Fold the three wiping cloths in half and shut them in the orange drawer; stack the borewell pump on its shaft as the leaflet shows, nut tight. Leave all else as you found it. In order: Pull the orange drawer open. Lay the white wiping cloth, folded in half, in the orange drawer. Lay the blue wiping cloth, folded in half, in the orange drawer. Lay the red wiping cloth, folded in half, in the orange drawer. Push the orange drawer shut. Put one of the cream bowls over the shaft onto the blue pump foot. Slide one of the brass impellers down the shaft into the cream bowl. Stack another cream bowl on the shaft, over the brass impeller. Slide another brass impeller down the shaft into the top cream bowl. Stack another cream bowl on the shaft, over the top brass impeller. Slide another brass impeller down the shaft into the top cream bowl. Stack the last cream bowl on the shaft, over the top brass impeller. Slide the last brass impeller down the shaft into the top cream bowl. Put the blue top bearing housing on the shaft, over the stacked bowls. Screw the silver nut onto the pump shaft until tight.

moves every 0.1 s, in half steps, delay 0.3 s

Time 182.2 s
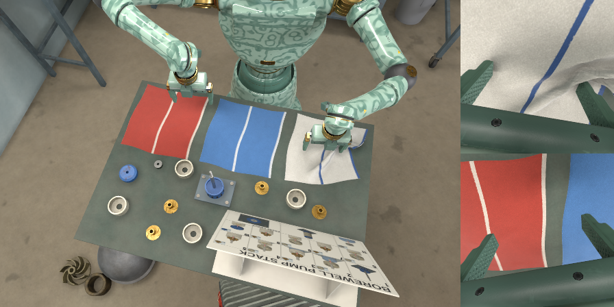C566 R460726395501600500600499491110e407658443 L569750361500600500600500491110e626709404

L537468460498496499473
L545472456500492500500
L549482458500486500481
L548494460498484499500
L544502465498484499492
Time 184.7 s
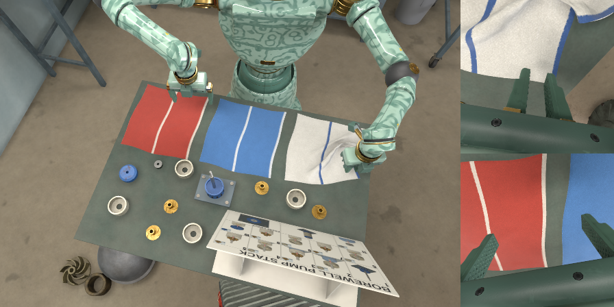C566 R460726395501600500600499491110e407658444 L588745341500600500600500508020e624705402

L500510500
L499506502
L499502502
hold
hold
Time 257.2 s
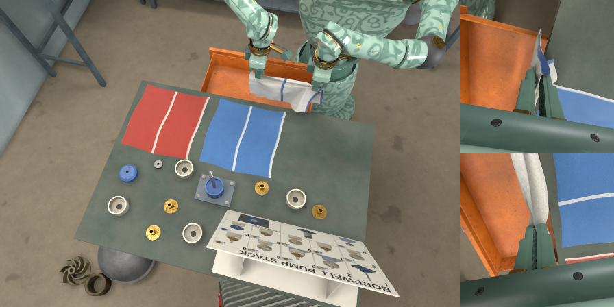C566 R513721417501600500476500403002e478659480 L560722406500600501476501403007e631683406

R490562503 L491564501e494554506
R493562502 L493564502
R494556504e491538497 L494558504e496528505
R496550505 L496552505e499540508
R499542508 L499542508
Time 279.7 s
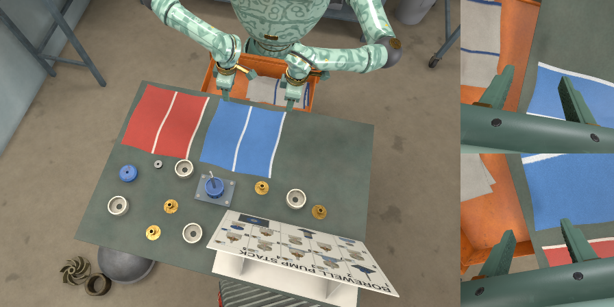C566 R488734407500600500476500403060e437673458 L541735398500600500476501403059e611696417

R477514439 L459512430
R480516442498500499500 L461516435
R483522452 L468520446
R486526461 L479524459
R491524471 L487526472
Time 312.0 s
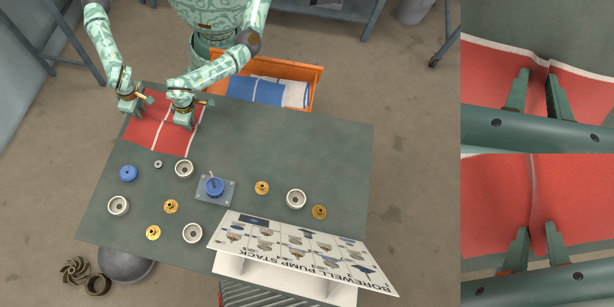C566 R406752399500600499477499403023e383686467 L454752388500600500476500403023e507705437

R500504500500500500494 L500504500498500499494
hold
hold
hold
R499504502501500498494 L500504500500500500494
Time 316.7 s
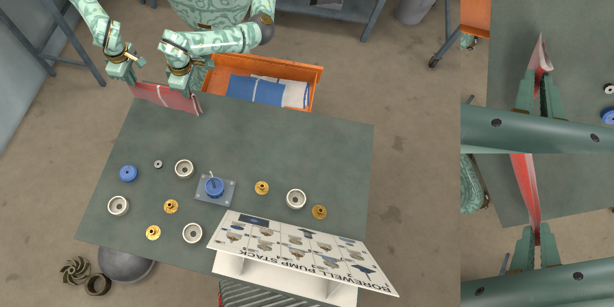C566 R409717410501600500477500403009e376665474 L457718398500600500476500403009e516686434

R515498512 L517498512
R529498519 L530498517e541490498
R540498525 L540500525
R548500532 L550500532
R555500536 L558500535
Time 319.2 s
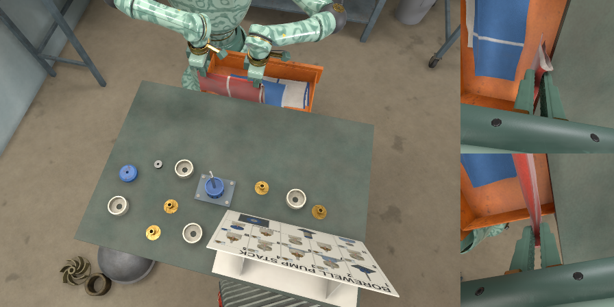C566 R467736430500600500477500403009e404674465 L514736418500600500476500403009e575696453

R503538510 L504536508
R502530511 L502530511
R503524516 L505524517e506518513
R503520520 L505520523
R504518525 L506518525
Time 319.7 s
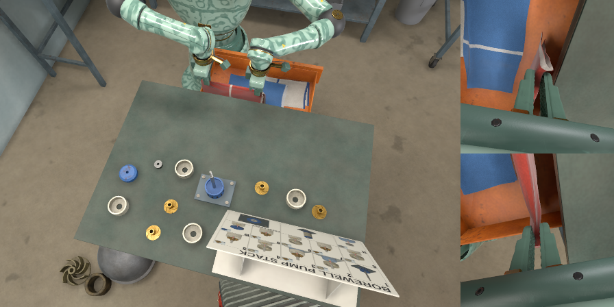C566 R468749431500600500477500403009e405683464 L516749419500600500476500403009e577704457

R503516527 L506516525501500498500
R505514527 L506516525
R506516525 L506518525
R506518525 L508518526
R504518525 L507518524
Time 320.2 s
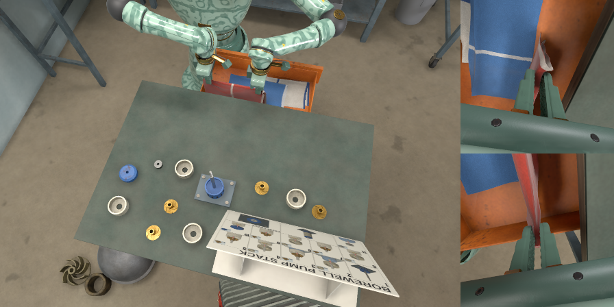C566 R469755437500600500477500403009e404687463 L517754425500600500476500403009e580707460

R504518525 L506518525
R505520523 L507518524
R505520523 L505520523
R505520523 L505520523
R505520523 L507520522
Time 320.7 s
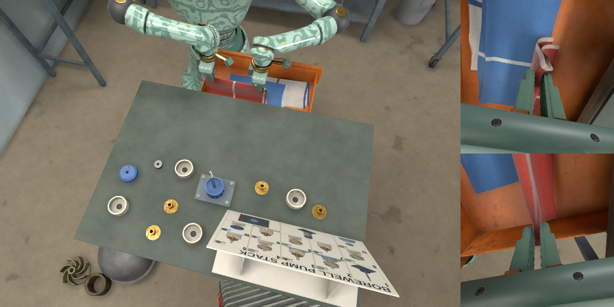C566 R471760443500600500477500403009e404690463 L519760432500600500476500403009e583708465

R505520523 L507522522
R505522523 L505522523
R503522520 L505522521
R503522520 L505522521
R503520520 L505520521
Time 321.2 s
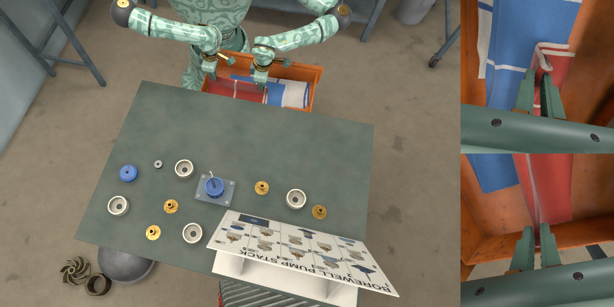C566 R473766449500600500477500403009e404694464 L520766437500600500476500403009e586709469

R503518520 L505518521
R503518520 L505518521
R505518523 L505516521
R505516523 L505516521
R503512520 L505514521
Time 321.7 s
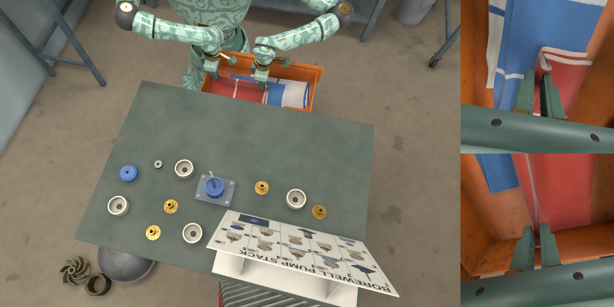C566 R474772455500600500477500403009e405697464 L522772443500600500476500403009e588709472

R503510520 L505510521
R503508520 L504506518
R502504518 L503504516
R502502511 L502504511
R502502507 L504502508
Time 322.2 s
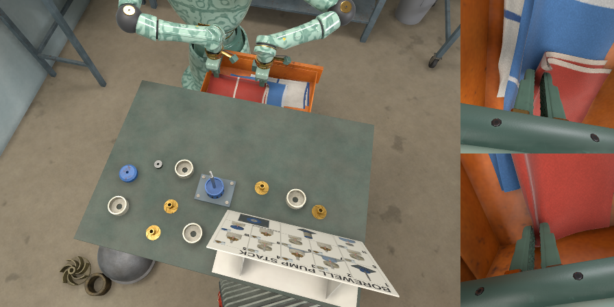C566 R475776460500600500477500403009e407700464 L523776449500600500476500403009e590709475

R501500504498500499500
hold
hold
hold
R504500501 L504500501
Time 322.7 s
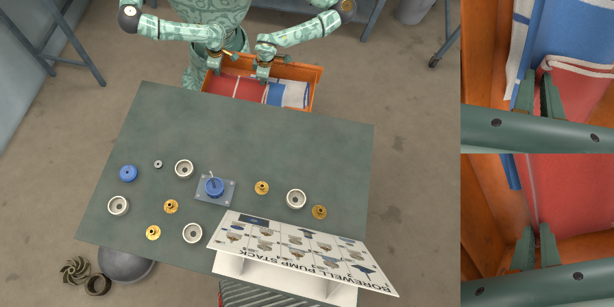C566 R476777463500600500477500403009e407701465 L524776451500600500476500403009e591708476

R508500503 L508500503
R509498503 L511498504
R508498503500500500508 L510498501500500500508
L506498502
R502500501500500500514 L502500501500500500512
L502500501
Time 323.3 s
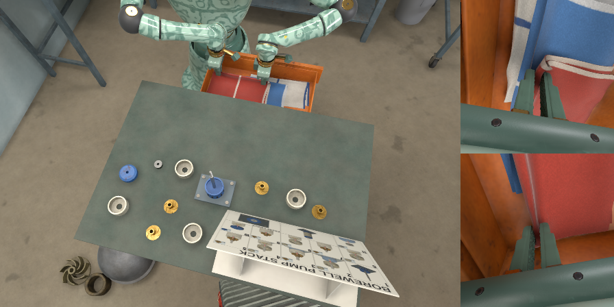C566 R477777463500600500477500403009e408701465 L525776451500600500477500403009e592707477

R499498502500500500507 L499500502500500500507
R499498502 L499498502
hold
R500496500 L499496502
R499492502 L499492502
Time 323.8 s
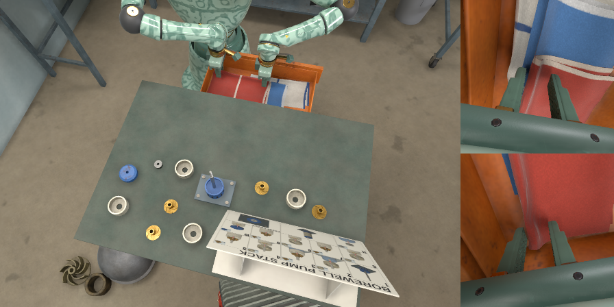C566 R478777463500600500477500403030e409702465 L526776451500600500476500403030e592706478

R499484504 L501484504
R498478506 L500478506
R497474508 L497474508
R495472507e492490499 L496470505
R493466502 L491466501
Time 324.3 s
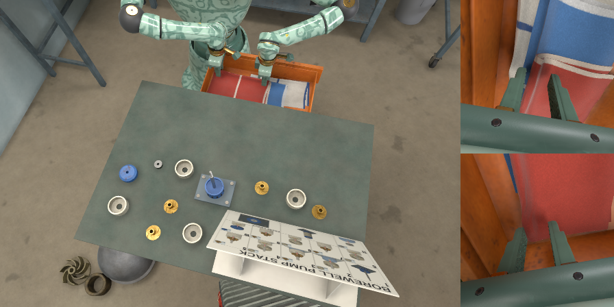C566 R478775463500600500477500403030e409700464 L526775452500600500476500403030e592705478

R487462495 L486462497
R478460490 L478460490
R470458483 L471458481
R466456477 L466454477
R463454472 L462454474
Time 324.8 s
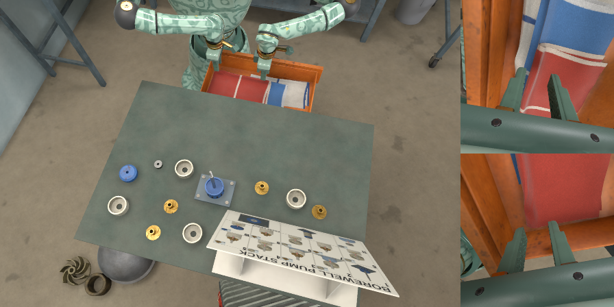C566 R476767464500600500477500403030e406696464 L524766452500600500476500403030e592703477

R459454473 L459454473
R457456472 L456456474
R456460474 L456458476
R454460475 L454460475
R451462476 L452462474
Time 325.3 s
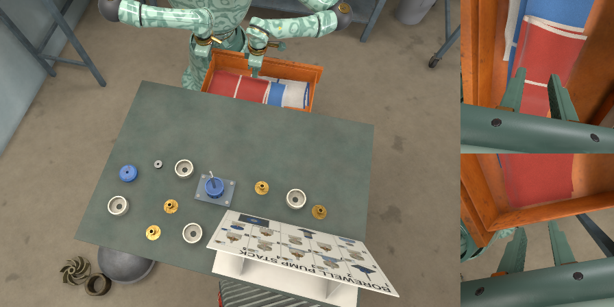C566 R466754457501600500477500403030e396687464 L514753445500600500476500403030e584706465

R451464476 L451464476
R457468478 L457468478
R464472483 L464472483
R473480486 L472478488
R483488494 L483486494
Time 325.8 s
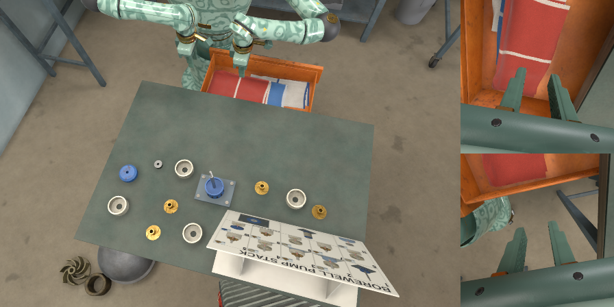C566 R453744450501600500477500403030e384679467 L501743438500600500476500403030e571704451

R492494497 L492494497
R498496499
hold
hold
hold
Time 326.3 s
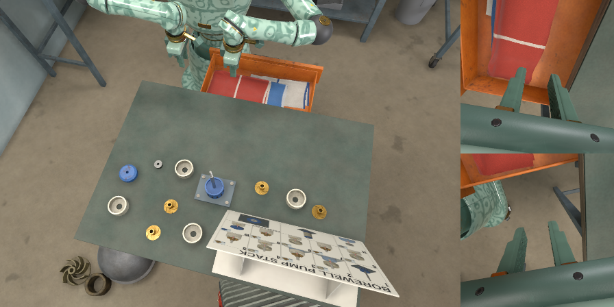C566 R447739447501600500477500403030e379675470 L495738435500600500476500403030e565701446

B497503500
B491509501
B484516501
B478522501
B473527501
B469532502
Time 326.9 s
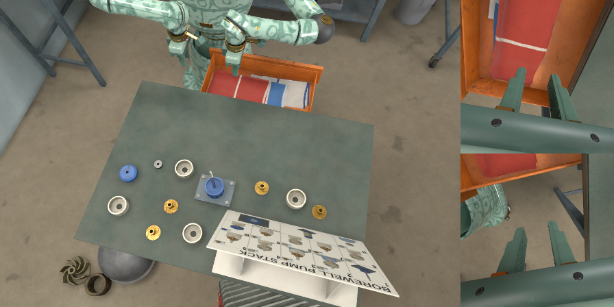C566 R450739448501600500477500403030e381675471 L498738437500600500476500403030e567701447

B466534502
B464536502
B465535502
B466534501
B468532501
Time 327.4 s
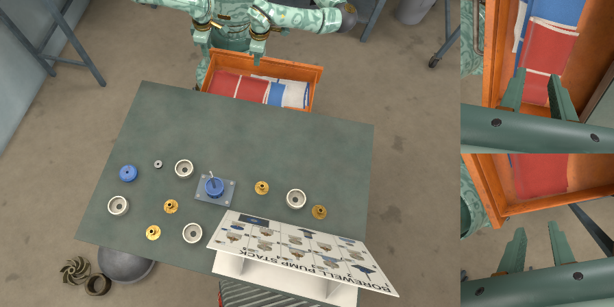C566 R471739460500600500477500403030e400675482 L519738449500600500477500403030e586701459

B472529502
B477524502
B483517501
B489511500
hold
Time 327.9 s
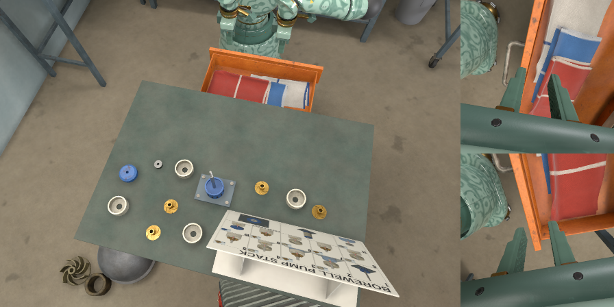C566 R493739473500600500478500402030e423675494 L541738462500600500478500403030e609701473

hold
hold
hold
hold
R496498501498504499500 L499500502500504500500
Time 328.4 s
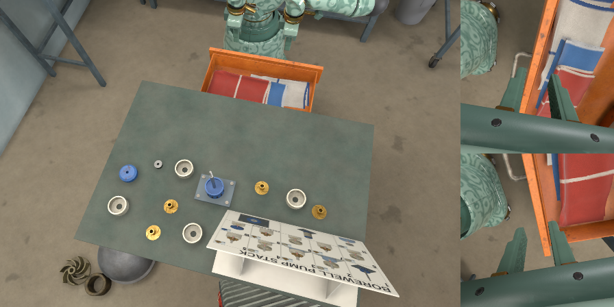C566 R497739476500600500478500402030e429675498 L545738465500600500478500403030e615701477

R488496498498508499500 L499502504498508499497
R480494497496512501500 L497502508496514499500
R472492496492518499500 L497502509496522499500
R464490494490524499500 L496504511496528501500
R458488492490528499500 L493504513494530500495
